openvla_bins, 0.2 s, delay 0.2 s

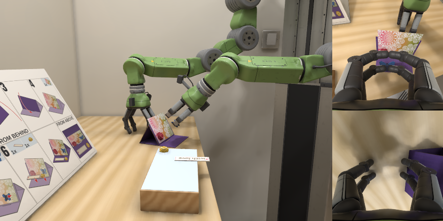R -103 78 990, 6 99 16, 89 2 -45, 60, tips 18 -38 146, 18 38 146, -18 38 146, -18 -38 147. L 20 32 854, -64 63 43, 37 -23 90, 0, tips 18 8 130, 18 -5 130, -18 -10 131, -18 8 131. Base. Camera 274, -1 -98 -18

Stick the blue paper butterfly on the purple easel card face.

128 128 128 128 128 128 122 128 128 128 128 128 128 128 128 128 128 128 128 126 129 148 133 129 147 0 128 128 128 128 128 128 128 128 128 128 128 128 128 128 128
